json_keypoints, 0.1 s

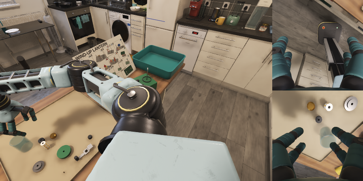R 565 -307 141, -1 1 -100, -8 100 1, 54, tips 18 -35 131, 19 35 131, -19 35 131, -19 -35 131. L 329 227 344, 0 0 -100, 0 -100 0, 112, tips 19 66 131, 19 -66 131, -19 -66 131, -19 66 131. Base. Head -83 44. Camera 64 -82 623, 9 -71 -69, -99 -12 0
{"right": {"points": [566.8, -308.0, 261.3, 568.1, -344.0, 141.0, 562.3, -270.1, 141.7], "thumb": [18.4, -35.2, 131.1], "index": [18.6, 35.2, 131.0], "middle": [-18.6, 35.0, 131.0], "ring": [-18.6, -35.0, 131.1]}, "left": {"points": [329.0, 226.9, 464.2, 329.1, 161.2, 344.1, 329.0, 292.9, 344.3], "thumb": [18.6, 66.1, 131.0], "index": [18.6, -66.1, 131.0], "middle": [-18.6, -66.1, 131.0], "ring": [-18.6, 66.1, 131.0]}, "base": [0.0, 0.0, 0.000], "head": [-1.450, 0.767]}

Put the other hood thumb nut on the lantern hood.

{"right": {"points": [606.6, -272.0, 234.5, 612.5, -308.7, 114.5, 601.5, -234.9, 114.6], "thumb": [18.4, -35.4, 131.1], "index": [18.6, 35.5, 131.1], "middle": [-18.6, 34.9, 131.1], "ring": [-18.6, -34.8, 131.2]}, "left": {"points": [329.1, 227.7, 464.0, 329.1, 161.8, 344.0, 329.0, 293.5, 344.0]}, "head": [-1.448, 0.766]}
